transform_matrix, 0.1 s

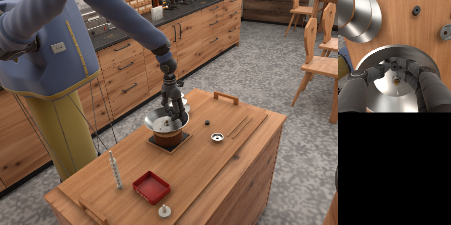R 707 80 135, 1 0 -100, 95 -31 1, 16, tips 0 -23 177, 15 16 179, -15 15 178. Base. Camera 1296 -820 863, -47 69 -55, 85 52 -8
matrix: 0.308 0.951 0.009 0.707 0.951 -0.308 -0.003 0.080 0.000 0.009 -1.000 0.135; gripper: 0.016; thumb: 0.000 -0.023 0.177; index: 0.015 0.016 0.179; middle: -0.015 0.015 0.178
base: 0.000 0.000 0.000

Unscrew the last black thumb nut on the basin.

matrix: 0.662 0.749 0.014 0.707 0.749 -0.662 0.004 0.079 0.013 0.008 -1.000 0.137; gripper: 0.021; thumb: 0.000 -0.027 0.177; index: 0.015 0.019 0.179; middle: -0.015 0.017 0.178
base: 0.000 0.000 0.001
